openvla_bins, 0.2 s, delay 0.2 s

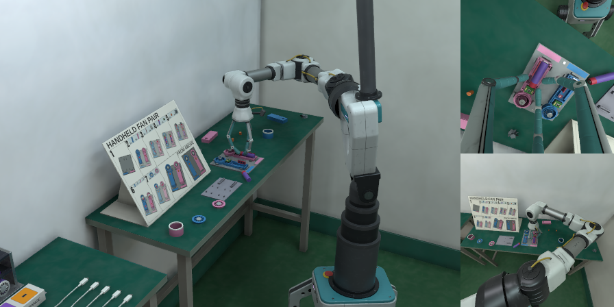R 54 -8 2419, 2 90 43, -47 39 -79, 30, tips 0 -29 201, 13 11 197, -14 11 198. Base. Camera 1097, 0 -90 -44

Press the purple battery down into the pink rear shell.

128 128 128 128 128 128 47 128 128 128 128 128 128 127 128 128 128 128 128
